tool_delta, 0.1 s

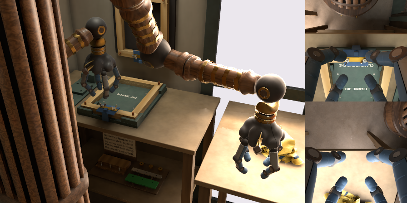R 323 757 841, 0 100 0, -38 0 93, 65, tips 0 -42 179, 42 0 179, 0 42 179, -42 0 179. L -223 737 1296, 0 100 0, -92 0 -38, 60, tips 0 40 179, 39 0 179, 0 -40 179, -40 0 179. Base. Camera 895, -1 52 85, 100 1 0

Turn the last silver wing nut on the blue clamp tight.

done
